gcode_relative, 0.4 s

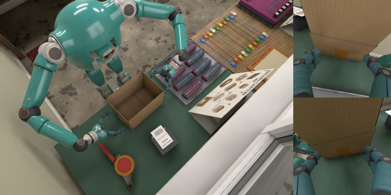R 479 -203 80, -12 86 -49, 98 2 -19, 109, tips 0 -63 146, 12 62 147, -12 63 147. L 461 146 79, 4 -86 -50, -98 -14 15, 109, tips 0 63 145, 12 -62 147, -12 -63 147. Base. Camera 817 -211 1096, -30 23 -93, 64 77 -2

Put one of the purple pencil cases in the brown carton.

T1 G91 G1 X-26.8 Y-11.2 Z27.0 A0.0 B0.0 C0.0 S85.1
T1 M100 (thumb) 0.0 13.3 0.1
T1 M100 (index) 0.0 -12.5 -0.5
T1 M100 (middle) 0.0 -11.7 0.1
T2 G91 G1 X-0.8 Y11.8 Z20.8 A0.0 B0.0 C0.0 S109.8
